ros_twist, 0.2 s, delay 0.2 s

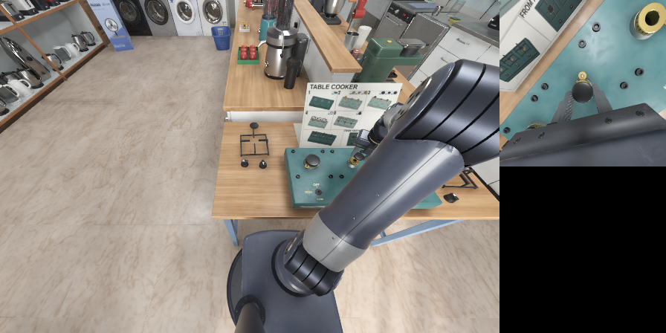R 437 -295 128, 18 -10 -98, -50 -86 0, 38. Base. Head 0 55. Camera 13 152 656, 57 0 -82, 0 -100 0

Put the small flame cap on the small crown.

twist: {linear: {x: 0.002, y: 0.004, z: -0.004}, angular: {x: 0.00, y: 0.00, z: 0.00}}
gripper: {position: 0.028}
cmd_vel: {linear: {x: 0.000, y: 0.000}, angular: {z: 0.00}}
head: {pan: 0.00, tilt: 0.00}
